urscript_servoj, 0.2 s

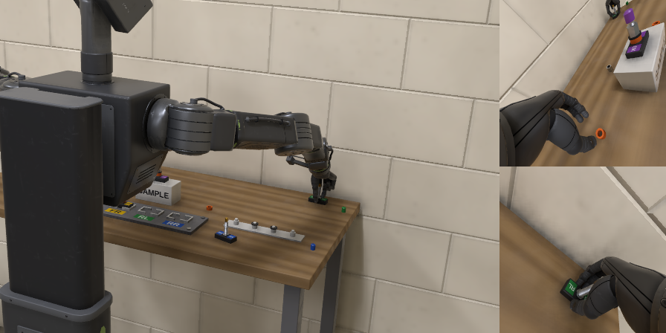R joints 81 31 -113 40 92 -30 22, 714 -332 877, 0 0 -100, 100 -8 0, 21, tips 13 22 104, 20 56 105, 5 56 105, -8 33 51, -18 33 46. L joints 92 62 -117 100 76 -29 16, 542 267 915, 0 0 -100, -86 51 0, 30, tips 12 -18 104, 20 -61 106, 6 -61 106, -8 -34 55, -18 -33 50. Torso joints 762. Base. Camera -1072 -769 1567, 89 33 -31, 37 -93 5
servoj([1.4061, 0.5363, -1.9680, 0.6996, 1.6033, -0.5310, 0.3908]) # right
rq_move(188) # right
set_thumb([0.013, 0.022, 0.104]) # right
set_index([0.020, 0.056, 0.105]) # right
set_middle([0.005, 0.056, 0.105]) # right
set_ring([-0.008, 0.033, 0.051]) # right
set_little([-0.018, 0.033, 0.046]) # right
servoj([1.6112, 1.0843, -2.0375, 1.7492, 1.3322, -0.5093, 0.2710]) # left
rq_move(159) # left
set_thumb([0.012, -0.018, 0.104]) # left
set_index([0.020, -0.061, 0.106]) # left
set_middle([0.006, -0.061, 0.106]) # left
set_ring([-0.008, -0.034, 0.055]) # left
set_little([-0.018, -0.033, 0.050]) # left
set_torso([0.762])
set_base([0.000, 0.000, 0.0000])

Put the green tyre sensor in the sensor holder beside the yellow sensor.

servoj([1.4435, 0.5598, -1.9835, 0.7573, 1.5739, -0.5480, 0.4372]) # right
rq_move(235) # right
set_thumb([0.014, 0.036, 0.100]) # right
set_index([0.019, 0.048, 0.103]) # right
set_middle([0.005, 0.049, 0.103]) # right
set_ring([-0.008, 0.033, 0.049]) # right
set_little([-0.018, 0.034, 0.044]) # right
set_base([0.000, 0.000, 0.0002])
